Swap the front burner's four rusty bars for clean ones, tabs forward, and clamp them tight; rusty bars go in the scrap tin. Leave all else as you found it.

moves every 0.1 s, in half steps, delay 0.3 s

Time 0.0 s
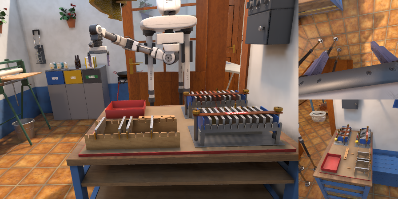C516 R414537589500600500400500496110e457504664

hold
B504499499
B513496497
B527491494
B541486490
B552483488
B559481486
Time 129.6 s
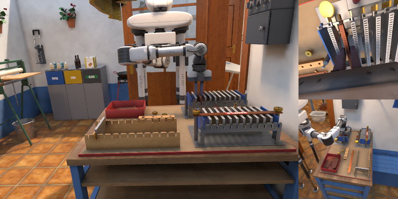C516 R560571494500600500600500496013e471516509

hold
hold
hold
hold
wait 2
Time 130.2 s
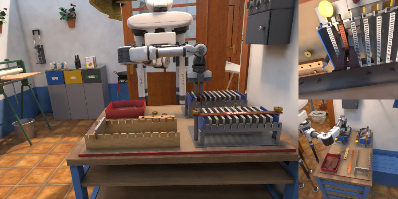C516 R560572494500600500600500496008e471516509

hold
R500474500
R500446502
R500416500e501458508
R494402502500502500500e503450512
R471404508504514500500e482454525
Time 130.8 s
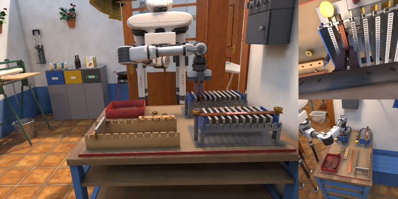C516 R560569493500600500600500496008e471516509

R441420516506528500500e457468539
R404454522510544501500e426482561
R382484529514556503500e409494578
R370500532516562505500e402502594
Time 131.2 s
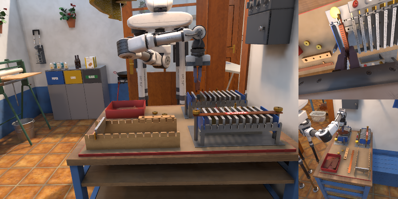C516 R556550495500600501600500490008e470507512

R368504534516564507500e409502603
R368506534515564509500e417502609
R368506532515564509500e429502612
R368510532515562511500e440490619
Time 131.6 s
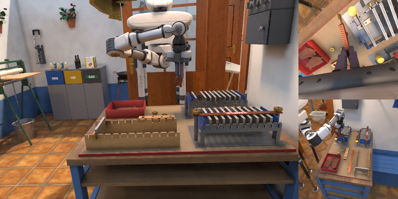C516 R533546500501600509589503454008e453505527

R368516534515562513500e458466626
R368520534515562515500e470466620
R370524532515560515500e477482607
R372530530513560517500e482496591
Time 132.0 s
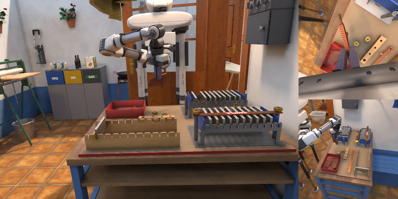C516 R506548507501598520560515422008e438505550

R376536528513558517500e487500577
R394550525511548517500e490508558
R417568521509536513500e492518538
R453582511505520508500e489532515
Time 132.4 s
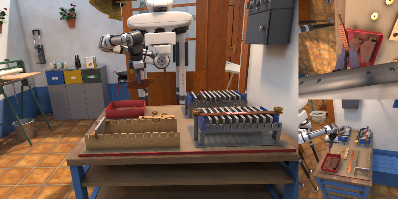C516 R480553514502596529520528406008e433501572

R480582503504508504500e488536499
R498568498500502502500e493530490
R502548498
R502524500
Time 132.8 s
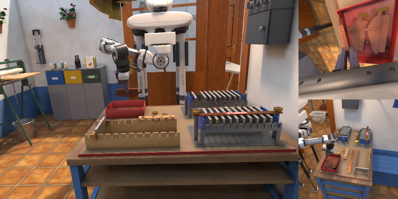C516 R466567518502594534497534406008e431504581

R500508500
hold
hold
R500500500500500500510
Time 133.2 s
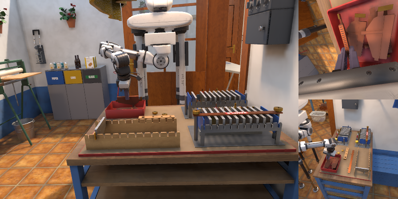C516 R466576517502594534496534406008e430509580

hold
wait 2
R500486496
R501462488
R498440474500504502500
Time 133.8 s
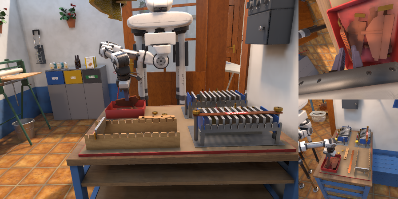C516 R466576517502594534496534406018e430509580

R495428460498512504500e514462473
R488430431493528510500e519454459
R482436401489548515500e526452440
R476448376485564519500e529462424
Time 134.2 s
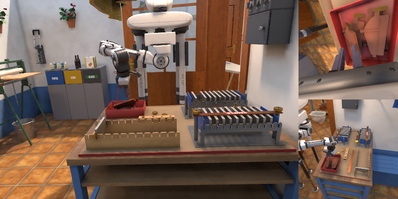C516 R466569515502594534495534406018e431507578

R472460364485574521500e533468416
R469480360483578521500e534482412
R469500356481580519500e534498408
R469520356481580515500e534512408
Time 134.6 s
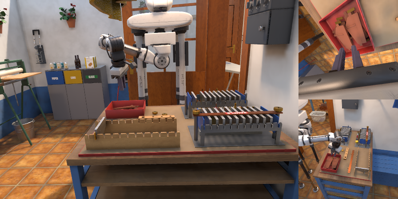C516 R462556497502596527465526410018e435498567

R469530358481580513500e538520406
R469536360481578511500e540534406
R471536362481578509500e546542405
R474534376484570505500e550540413
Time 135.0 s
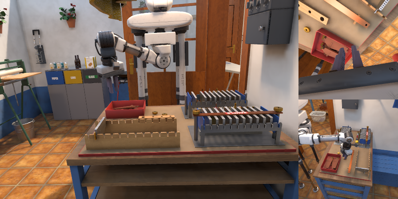C516 R456555469502599516421511440018e442497549

R478526402486554503500
R486518439490534503500
R492510471496516502500
R497504492498506502500
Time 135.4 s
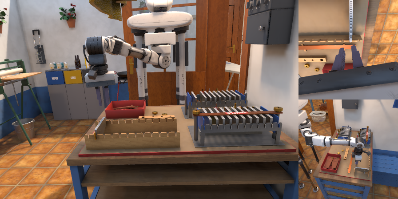C516 R450561442501600504401502488018e451504530

hold
hold
hold
hold
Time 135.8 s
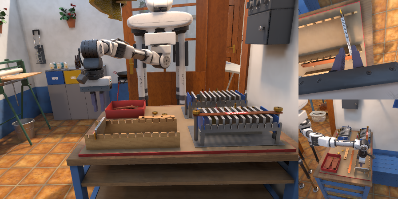C516 R448563433501600500400501504018e456507523

R499524490
R499548482
R501562482
R501554488
R498544496e500516494
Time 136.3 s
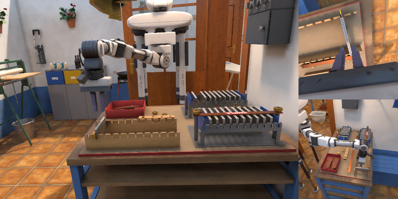C516 R448565433500600500400500504018e456508523

R500536498
R500522500
hold
hold
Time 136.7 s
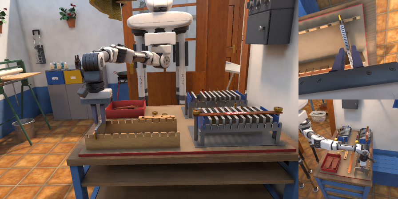C516 R448576430500600500400500504018e457514520

R500498500500500500482
hold
hold
hold
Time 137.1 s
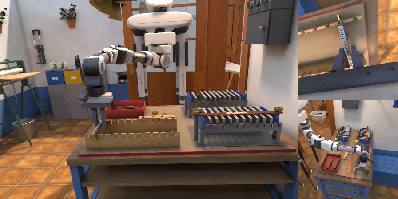C516 R448579431500600500400500504018e456515521

hold
hold
R500476500
R500446500
R500414500
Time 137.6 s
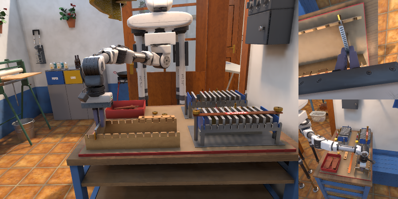C516 R448579430500600500400500504008e456515520

R506400504500496500500e516452499
R525398514500480500500
R550412527500460500500
R575438545500440500500
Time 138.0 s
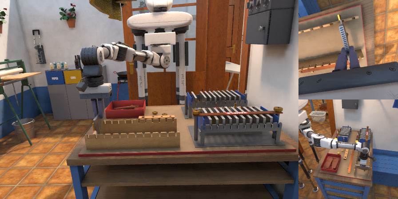C516 R448567430500600500400500504008e457511520

R593460556502426500500
R602476561502418500500
R605478559502414498500
R603482559502414498500
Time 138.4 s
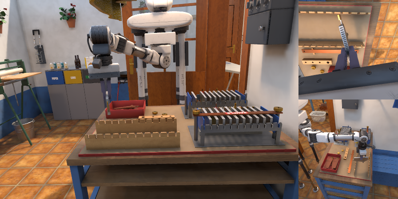C516 R459551437500600499404500473008e456501526

R601486558500416498500
R601492558500416500500
R601496558502416500500e496502506
R601500556502414500500e500502498
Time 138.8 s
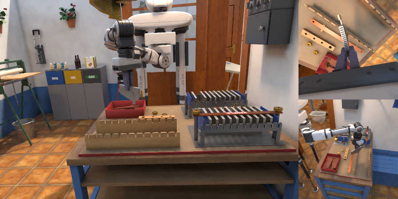C516 R480546448500600500435500424008e452497533

R601500556502416498500e502506492
R601500556502416498500e505510486
R599500556500416500500e511512479
R599500556500416500500e516510475
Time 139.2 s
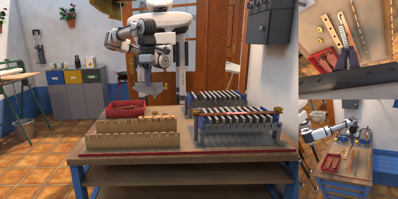C516 R500545460500600500488500401008e450497535

R599502556500416500500e522510469
R599502556502416500500e528512462
R599500556502416500500e533512458
R599500556502418500500e539512454
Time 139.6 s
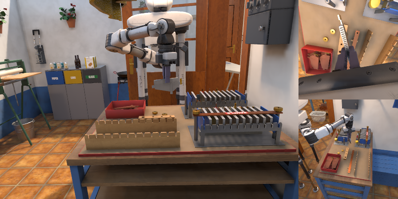C516 R520545471500600499545500411008e452499531

R599500556500418498500e547512453
R599504556500418498500e553500457
R595508554500424500500e557494459
R577522543500446500500e548498465
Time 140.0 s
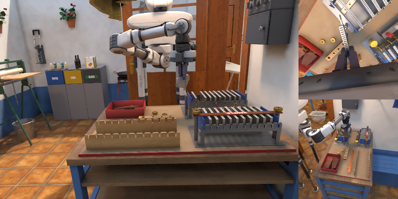C516 R540546482500600500587500451008e459501523

R554534531500472500500e534510472
R527526516502490498500
hold
R500500500500500500500
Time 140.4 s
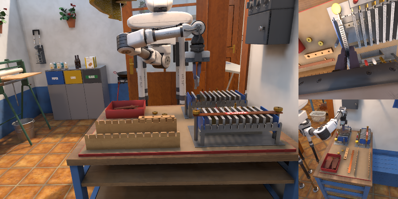C516 R557548492500600500600500494008e470501514

hold
hold
R498520500
R498542500
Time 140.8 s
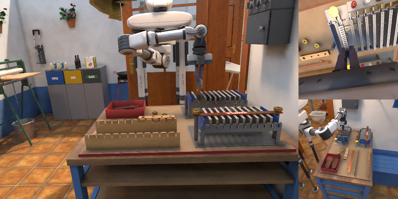C516 R560551494500600500600500497008e472503512

R498556500
R500558498e492524496
R500554498e496520496
R500550500e496520496
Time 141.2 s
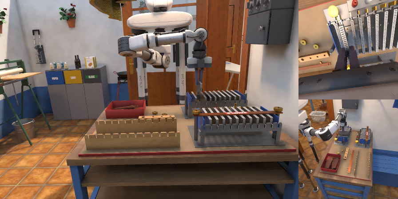C516 R559556494500600500600500497008e471505512

R500540500
R500530500
R500524500
R500522500
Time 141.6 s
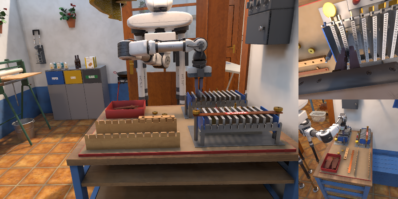C516 R559567494500600500600500497008e471509511

R500514500
hold
hold
R500502500500500500510
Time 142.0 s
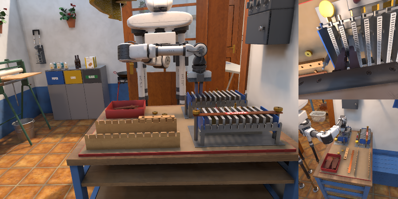C516 R559572494500600500600500497008e471512510

R500502500500500500505
hold
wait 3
R500484500
R500454500e500476506
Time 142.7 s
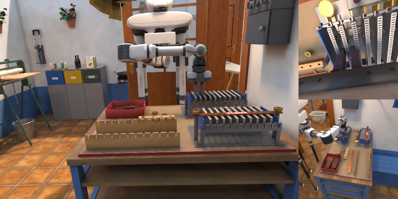C516 R559572494500600500600500497013e471513510

R481434491500512500500e485464519
R449434477500530500500e464464536
R414454461500550500500e439474552
R391476451500564500500e428488562
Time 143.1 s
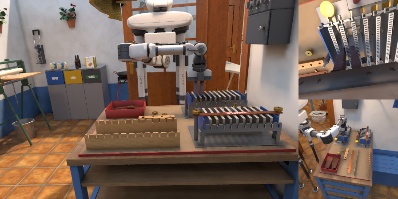C516 R559569494500600500600500497013e471511510

R379492444500572500523e428498564
R375500444500572500500e436498564
R375500442500572500500e446494561
R375500444500574500500e454498555
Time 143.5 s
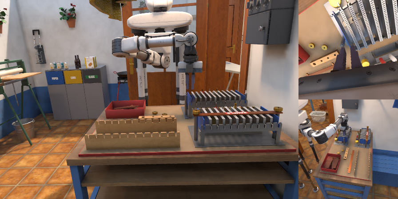C516 R545559487500600500594500467013e460506520

R377500444500574500500e463496550
R377502444500572502500e471496542
R377502442500572502500e478496535
R377504442498572500500e482500527
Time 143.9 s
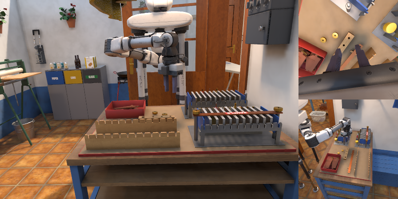C516 R519558475501600500566499425036e449506532

R393522449498562500500e487508515
R418552463500548500500e488524507
R449572477500530502500e490534499
R477574489e492534498
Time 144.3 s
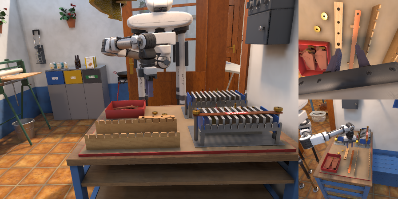C516 R495559464501600500521500402036e444505539

R494556498e494526498
R502528500500500500500
hold
hold
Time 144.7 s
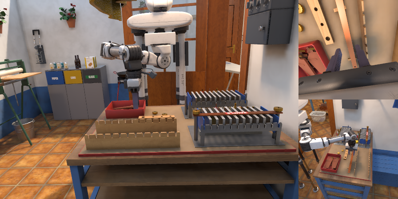C516 R482571459501600500496500400036e442511540

hold
R500526500
R500554500
R500570500e496532496
R500564500e498526496
